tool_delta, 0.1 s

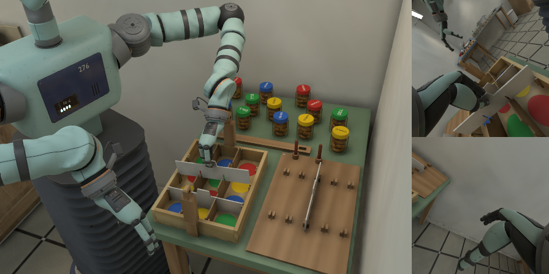R -189 586 453, 0 100 0, 75 1 -66, 81, tips 13 -10 103, 18 89 104, 3 90 105. L -54 689 760, 0 99 -15, 33 14 93, 0, tips 13 -33 104, 18 -43 106, 3 -45 105. Base. Camera 1624, -6 62 78, 100 9 0

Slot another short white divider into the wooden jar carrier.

R500500500 L499501508500505499501t501489496i499508497m500504498 B500500500
